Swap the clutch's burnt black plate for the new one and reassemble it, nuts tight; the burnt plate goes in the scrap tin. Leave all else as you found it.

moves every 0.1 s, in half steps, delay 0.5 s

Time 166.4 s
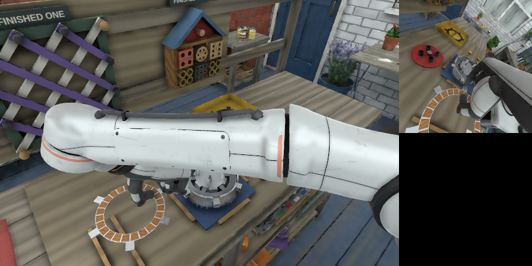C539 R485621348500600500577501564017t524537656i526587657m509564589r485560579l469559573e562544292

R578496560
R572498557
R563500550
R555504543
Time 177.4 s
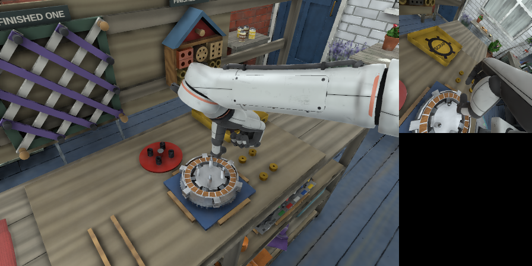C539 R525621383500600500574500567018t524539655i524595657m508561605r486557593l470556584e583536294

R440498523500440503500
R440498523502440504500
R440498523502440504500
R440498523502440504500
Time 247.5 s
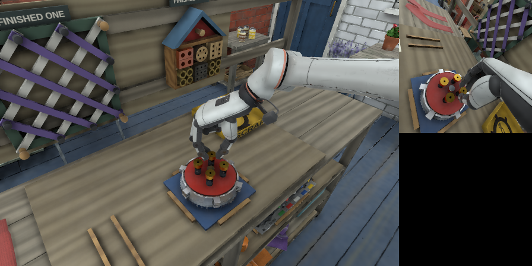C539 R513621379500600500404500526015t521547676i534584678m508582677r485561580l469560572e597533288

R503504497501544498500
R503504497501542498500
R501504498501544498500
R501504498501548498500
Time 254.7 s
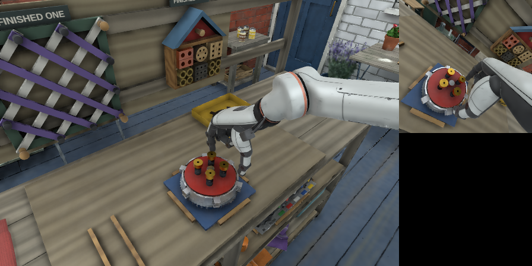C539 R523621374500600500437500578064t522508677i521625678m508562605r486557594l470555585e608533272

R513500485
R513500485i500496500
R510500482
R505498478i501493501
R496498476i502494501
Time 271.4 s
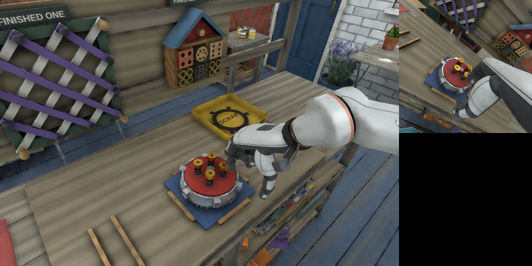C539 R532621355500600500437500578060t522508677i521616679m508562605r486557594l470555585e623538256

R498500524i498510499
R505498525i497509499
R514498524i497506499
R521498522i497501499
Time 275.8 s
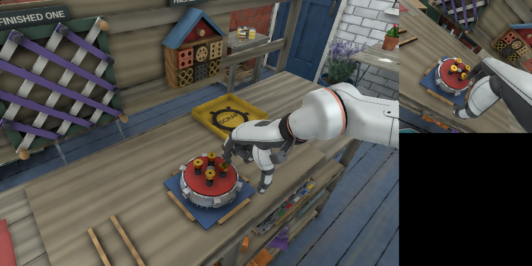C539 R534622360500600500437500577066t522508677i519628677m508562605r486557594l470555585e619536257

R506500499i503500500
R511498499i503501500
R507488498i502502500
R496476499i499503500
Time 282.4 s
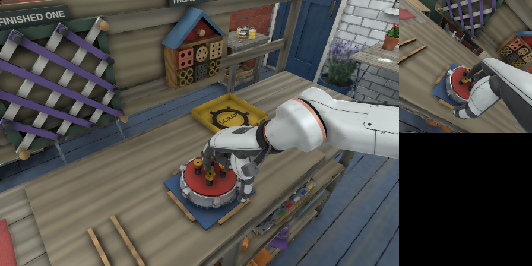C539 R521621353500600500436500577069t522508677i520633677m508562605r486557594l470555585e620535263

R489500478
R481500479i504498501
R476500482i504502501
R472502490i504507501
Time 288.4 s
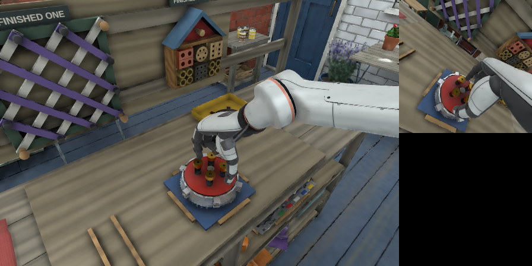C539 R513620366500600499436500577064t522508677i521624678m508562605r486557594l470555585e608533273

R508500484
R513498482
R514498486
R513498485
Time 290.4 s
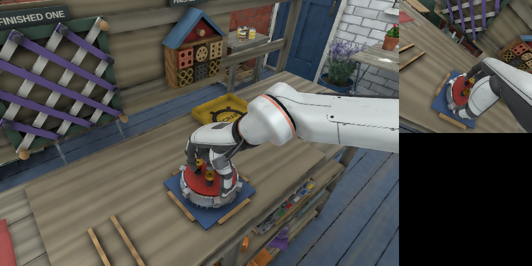C539 R508621358500600500436500577064t522508677i525624678m508562605r486557594l470555585e611533272

R526500509i497494500
R526500503i497492500
R524500496i498490500
R517498488i499490500
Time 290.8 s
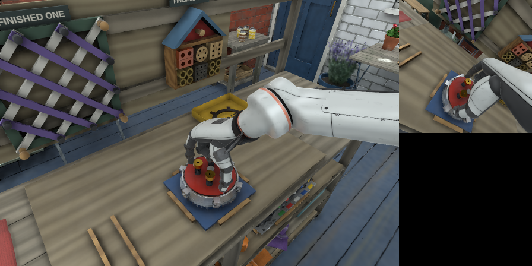C539 R510621362500600500436500577068t522508677i525633678m508562605r486557594l470555585e610533272

R511500483i500490501
R504500480i501492501
R498498477i502494501
R489500478i503496500
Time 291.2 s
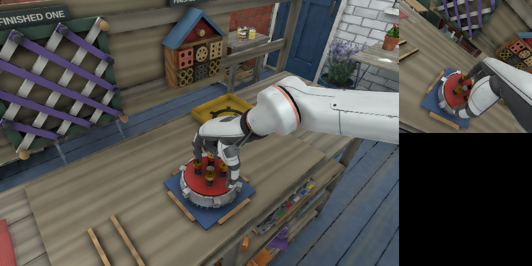C539 R515621363500600500436500577067t522508677i520630677m508562605r486557594l470555585e611533270

R482500478
R476500482i504502501
R475502490i504507501
R476502498i503509501
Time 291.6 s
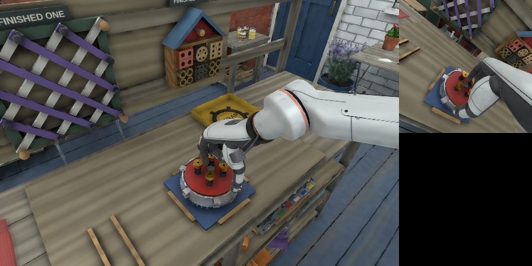C539 R516621360500600500437500578063t522508677i518622678m508562605r486557594l470555585e614534268

R478500505i502511500
R484500513i500513500
R490500518i498512499
R499500523i498510499
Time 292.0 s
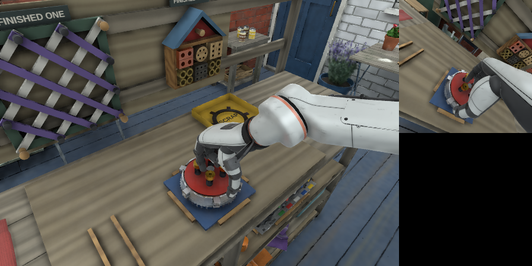C539 R512621356500600500437500578059t522508677i522615678m508562605r486557594l470555585e614534269

R505498525
R514498524i497504499
R519500521
R524500515i496497499
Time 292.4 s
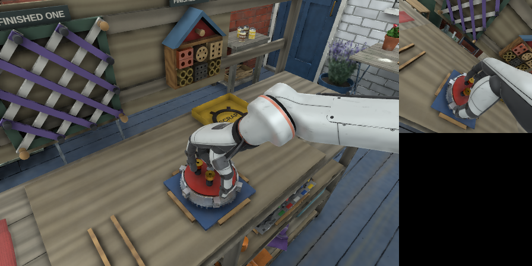C539 R509621357500600500436500577063t522508677i525622679m508562605r486557594l470555585e612533271

R526500509i496494500
R526500503i497491500
R524498496i499490501
R516498490i501491501
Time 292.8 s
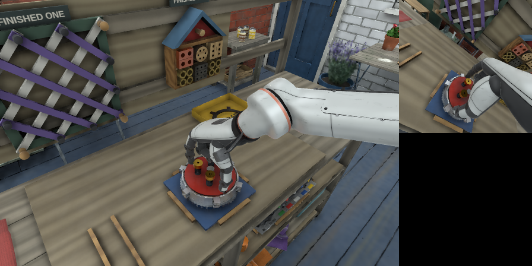C539 R509621361500600500436500577068t522508677i523633678m508562605r486557594l470555585e610533272

R510500485i502493501
R504500480
R498500477i503495501
R489500478
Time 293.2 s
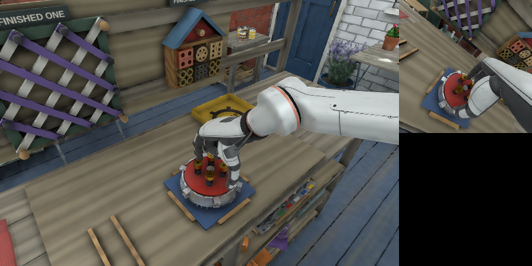C539 R515621363500600500436500577066t522508677i519627677m508562605r486557594l470555585e612533270

R482500478i504499501
R474502481
R472502490i504507500
R476502498i502509500
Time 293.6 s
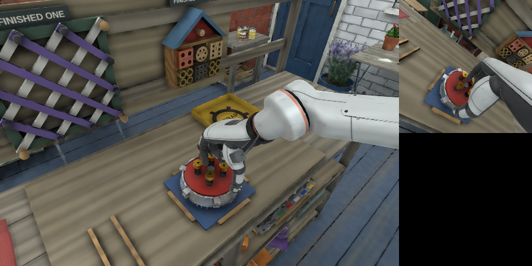C539 R516621360500600500437500578063t522508677i518622678m508562605r486557594l470555585e614534268

R479500506i501511500
R484500513i500513499
R490500518i499513499
R499500523i498511499
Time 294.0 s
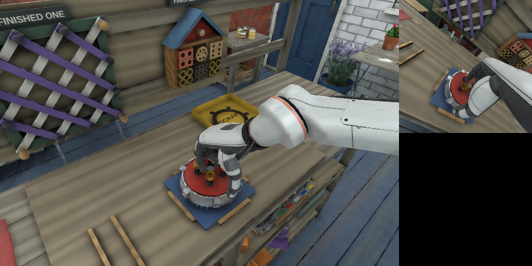C539 R513621356500600500437500578059t522508677i522615679m508562605r486557594l470555585e615534268

R505498525i498508499
R514498524
R519498521i497499499
R523500516i496496500
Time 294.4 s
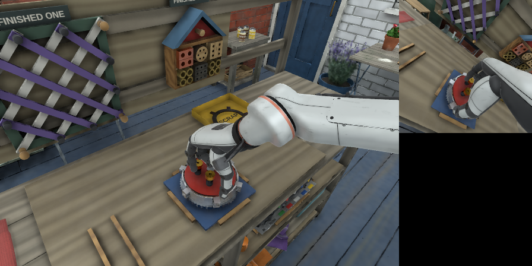C539 R509621357500600500436500577063t522508677i524622679m508562605r486557594l470555585e612533271

R522500511i496493500
R516500506i497492501
R509498502i499491501
Ri500491501
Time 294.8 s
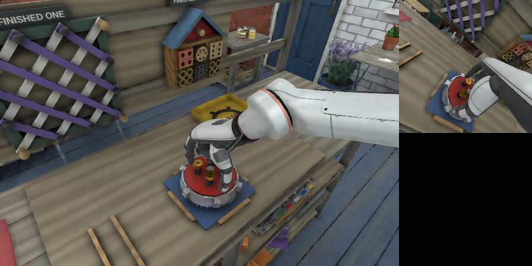C539 R510621362500600500436500577069t522508677i524634677m508562605r486557594l470555585e610533272

Ri501491501
Ri502491501
hold
Ri503492501
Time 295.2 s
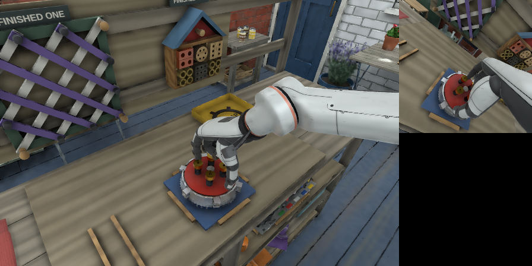C539 R513621364500600500436500577067t522508677i519630677m508562605r486557594l470555585e610533271

hold
R501500496i503492501
R505500494
R512500492i503491500
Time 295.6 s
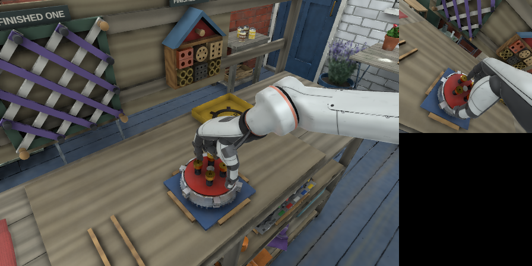C539 R513621364500600500437500577065t522508677i519626678m508562605r486557594l470555585e610533271

R516500487
R514500483
R507500480
R499500479
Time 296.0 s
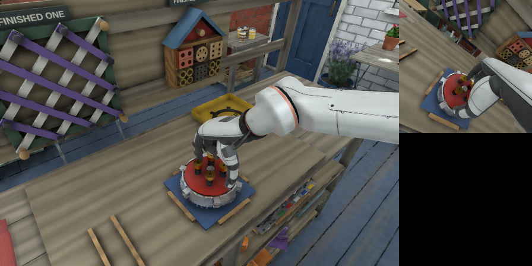C539 R514621364500600500437500578065t522508677i520626678m508562605r486557594l470555585e610533271

R492500478i502500501
R485500477i502503501
R478500482i501506501
R476500488i501508500
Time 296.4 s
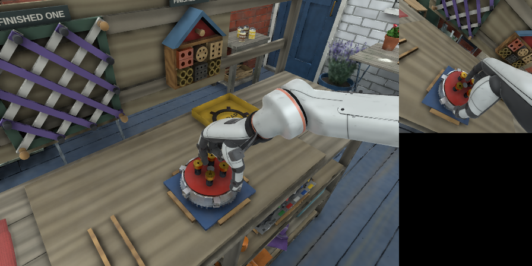C539 R516621361500600500437500578061t522508677i521619678m508562605r486557594l470555585e613533268

R477500496i500509500
R477500502i500511499
R480500509i499513499
R486500517i499514499
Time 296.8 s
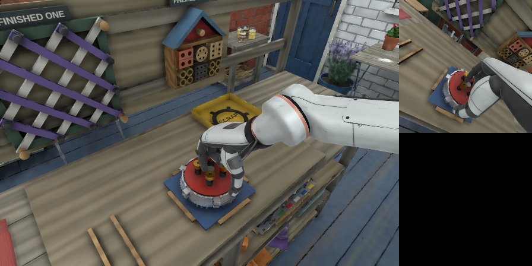C539 R515621357500600500437500578060t522508677i523616679m508562605r486557594l470555585e615534268

R495498522i498514499
R502498525i497513498
R508500528i496514498
R516500531i496515498
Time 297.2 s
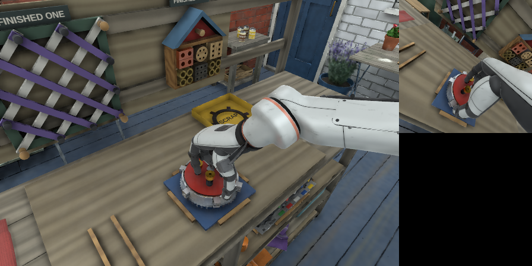C539 R509622356500600500436500577061t522508677i524618679m508562605r486557594l470555585e612533271

R524498530i495516498
R531498526i492508498
R522500511i495499500
Ri499492501
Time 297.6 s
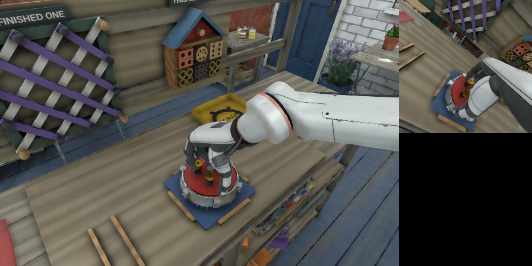C539 R508622359500600499435500576062t522508677i526620678m508562605r486557594l470555585e610533272

R503498500i502490501
Ri503492501
Ri502493501
R500498503i502493501
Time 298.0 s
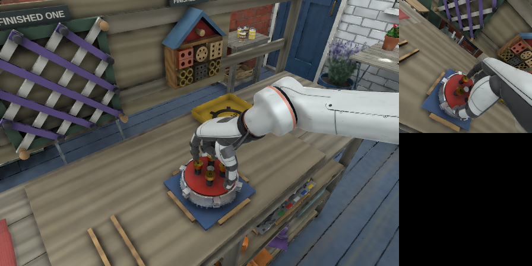C539 R513622364500600499436500577070t522508677i519635676m508562605r486557594l470555585e610533272

R500498510i502492501
R500492513i502492501
R501482506
R502472501
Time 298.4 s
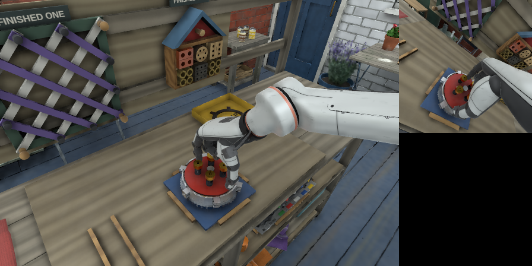C539 R513622364500600500437500577067t522508677i520630677m508562605r486557594l470555585e610533271

R501466498
R502468501i499502500
R502476501i499503500
R502486501i499503499
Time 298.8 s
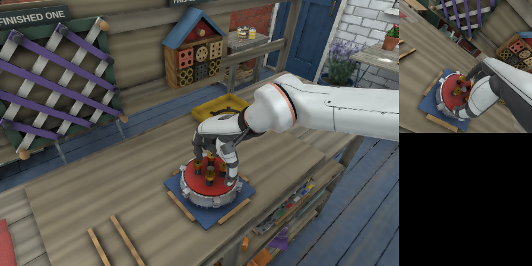C539 R513621366500600500437500577063t522508677i522622678m508562605r486557594l470555585e609533272

R501494498
Ri500501500
hold
hold
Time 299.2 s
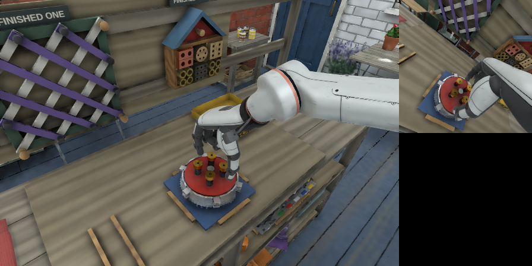C539 R513614366500600500437500577063t522508677i522623679m508562605r486557594l470555585e610533271

hold
hold
Rt499498500i501504500m500500506
Rt499490501i505512501m499504529
Rt500483500i508518500m498534559
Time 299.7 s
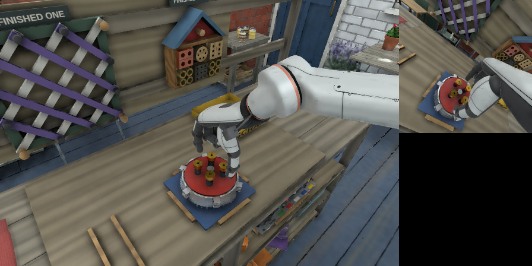C539 R513613366500600500436500577064t522508677i521624678m508562605r486557594l470555585e610533271

Rt501483499i508515499m500567561
Rt500487498i507508499m502579539
Ri505506499m502545514
Rt500497499m501524501
Rm500509499
hold
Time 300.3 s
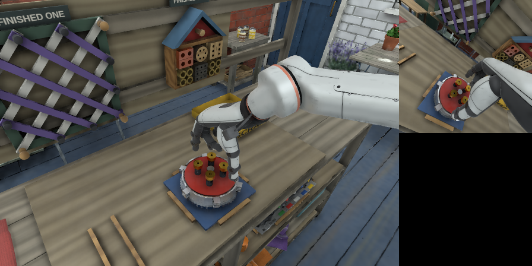C539 R513613366500600500436500577106t522492677i529642678m507594666r486557594l470555585e610533271

Ri500502499
hold
hold
R499496492500498500500t500508502i500501500m500498500
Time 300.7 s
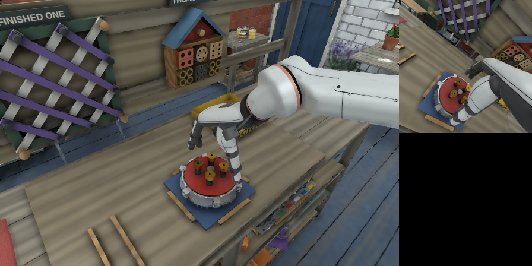C539 R513613366500600500436500577136t521485675i534647678m509647678r486557594l470555585e610533271

R497496485502492501500t500513502i500496500m500492500
R497496485503476503500t500516501i500491499m500488500
R499498489503462505500t500512500i500491499m500488500
R501500493505458507500t500510499i500491499m500488500
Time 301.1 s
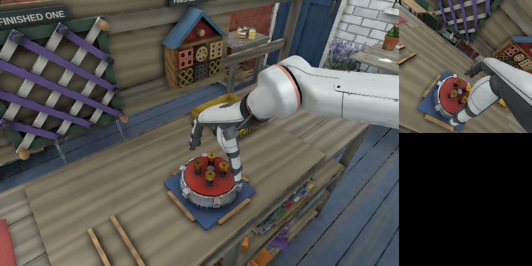C539 R513613366500600500436500577136t521485675i534644679m509649678r486557594l470555585e610533271

R501500496504458508500t500511500i500489500m500488500
R503498497502456510500t500514500i500487500m500488500
R504500498502456510500t500513500i500487500m500488500
R504500498502456510500t500510500i500488500m500488500
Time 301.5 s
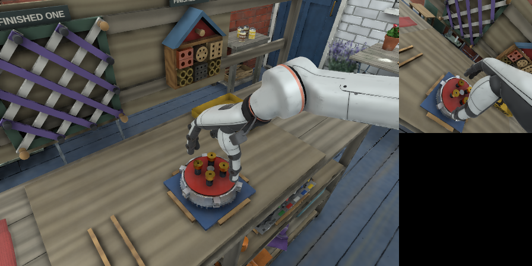C539 R512612363499600502427498568116t522500677i533636678m509639678r486557594l470555585e611533270

R501502498501456508500t500509500i500488500m500488500
R501504498500454510500t500508500i500488500m500488500
R500506500498464509500t500508500i500488500m500488500
R502508501498480506500t500509500i500488500m500488500
